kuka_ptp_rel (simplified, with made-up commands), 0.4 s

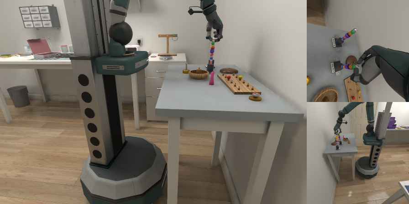R joints -18 6 117 30 -30, 500 141 955, 0 -32 -95, 72 66 -22, 7, tips 18 31 107, 18 63 108, 6 43 74. Torso joints 526. Base. Camera 477 -845 1033, -27 88 -39, 96 28 -3

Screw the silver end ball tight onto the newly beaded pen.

PTP_REL {A1 -0.04, A2 -0.14, A3 0.18, A4 -0.05, A5 0.03}
GRIP(1.0)
SET_thumb({thumb_x 0.0, thumb_y 2.1, thumb_z 0.1})
SET_index({index_x 0.5, index_y -7.2, index_z 0.2})
